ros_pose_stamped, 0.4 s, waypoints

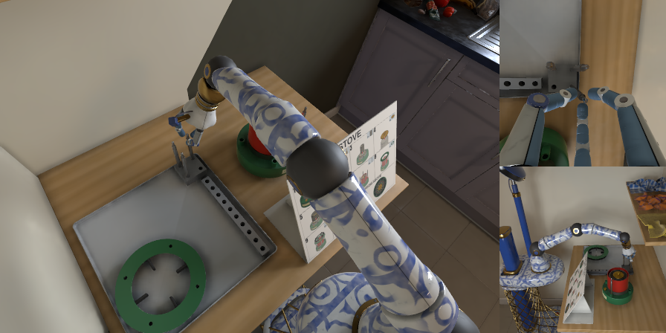R 751 61 999, 26 32 -91, 90 -43 10, 20, tips 0 -18 146, 15 9 146, -16 9 146. Base. Camera 264 264 1636, 39 -37 -84, -62 -78 5
pose: {position: {x: 0.7512, y: 0.0607, z: 0.9988}, orientation: {x: -0.823, y: -0.528, z: -0.199, w: 0.066}}
gripper: {position: 0.0198}
thumb: {thumb_x: 0.0000, thumb_y: -0.0181, thumb_z: 0.1462}
index: {index_x: 0.0152, index_y: 0.0091, index_z: 0.1463}
middle: {middle_x: -0.0156, middle_y: 0.0088, middle_z: 0.1464}
base: {forward: 0.0000, left: 0.0000, turn_left: 0.000}

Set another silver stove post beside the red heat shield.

pose: {position: {x: 0.7515, y: 0.0606, z: 0.9855}, orientation: {x: -0.823, y: -0.528, z: -0.199, w: 0.066}}
gripper: {position: 0.0077}
thumb: {thumb_x: 0.0000, thumb_y: -0.0126, thumb_z: 0.1462}
index: {index_x: 0.0099, index_y: 0.0063, index_z: 0.1463}
middle: {middle_x: -0.0103, middle_y: 0.0061, middle_z: 0.1465}
base: {forward: -0.0001, left: 0.0000, turn_left: 0.000}
